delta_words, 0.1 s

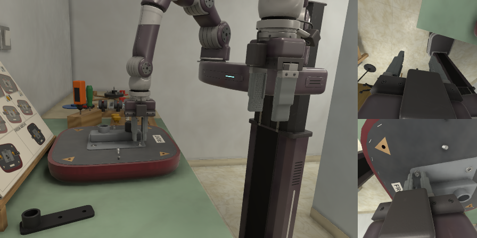R -118 263 835, 1 100 0, -96 1 -27, 20. L 165 88 477, 0 100 1, -27 -1 96, 68. Base. Camera 1156, 1 23 97, 100 -4 0

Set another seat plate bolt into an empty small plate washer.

R left 2 up 42 away 13 tipaway 0 L right 0 B500500500
